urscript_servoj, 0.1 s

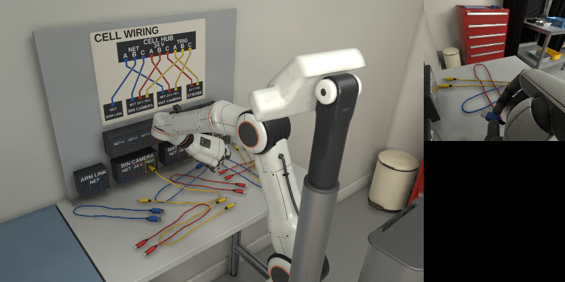R joints -4 18 97 -75 98 131, 610 -162 51, 37 -35 -86, -68 -73 0, 0, tips 24 51 154, 26 83 156, 9 62 91, -14 58 82, -31 59 74. Torso joints 339. Base. Camera -317 573 772, 69 -55 -47, -62 -79 1
servoj([-0.0676, 0.3071, 1.7003, -1.3174, 1.7118, 2.2923])
rq_move(254)
set_thumb([0.024, 0.051, 0.154])
set_index([0.026, 0.083, 0.156])
set_middle([0.009, 0.062, 0.091])
set_ring([-0.014, 0.058, 0.082])
set_little([-0.031, 0.059, 0.074])
set_torso([0.339])
set_base([0.000, 0.000, 0.0000])

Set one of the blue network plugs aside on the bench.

servoj([-0.0462, 0.3369, 1.6244, -1.3400, 1.9607, 2.2954])
rq_move(255)
set_thumb([0.025, 0.058, 0.151])
set_index([0.027, 0.076, 0.152])
set_middle([0.009, 0.063, 0.090])
set_ring([-0.014, 0.060, 0.081])
set_little([-0.030, 0.059, 0.073])
set_base([0.000, 0.000, -0.0001])
